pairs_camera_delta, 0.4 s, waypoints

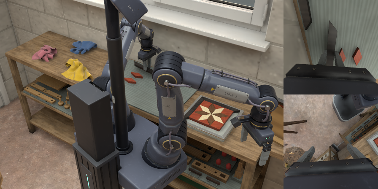R 387 192 1185, 2 80 59, -29 -56 77, 110. L 33 -166 2075, 3 80 60, -69 45 -57, 25. Base. Camera 1174, -3 -80 -60

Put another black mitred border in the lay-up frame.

R: position x=+0 y=+0 z=+0 rotation rx=+0.1 ry=+0.0 rz=+0.1 | L: position x=+104 y=+64 z=-108 rotation rx=+0.2 ry=+16.8 rz=+12.6 grip=-8 | base forward=+0 left=+0 turn_left=+0.0
